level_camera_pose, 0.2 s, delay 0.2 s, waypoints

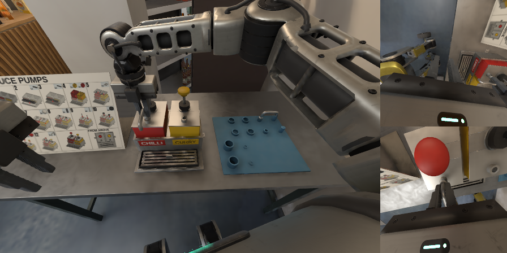R -148 313 335, 1 100 0, 100 -1 1, 11. L -261 235 93, 0 100 0, 10 0 100, 22. Base. Head -17 49. Camera 1266, 0 75 66, 100 0 0
R463578334501600500600499501011 L435559273500600500510500600022 B500500500 E500500

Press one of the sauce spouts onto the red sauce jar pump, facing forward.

R463581334501600500600499502000 L435559273500600500509500600022 E497499
